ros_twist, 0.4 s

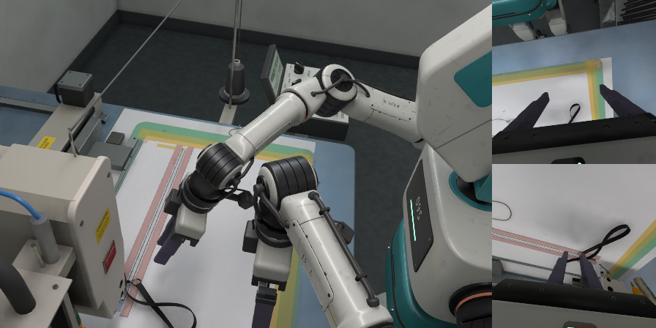R 604 79 84, 39 6 -92, -15 99 0, 31. L 394 197 185, 0 0 -100, 0 100 0, 128. Camera 405 624 866, 7 -73 -68, -98 -17 8

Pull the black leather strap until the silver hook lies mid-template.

right_twist: {linear: {x: 0.072, y: 0.070, z: -0.084}, angular: {x: 0.04, y: -0.28, z: 0.10}}
right_gripper: {position: 0.031}
left_twist: {linear: {x: 0.000, y: 0.000, z: 0.000}, angular: {x: 0.00, y: 0.00, z: 0.00}}
left_gripper: {position: 0.128}
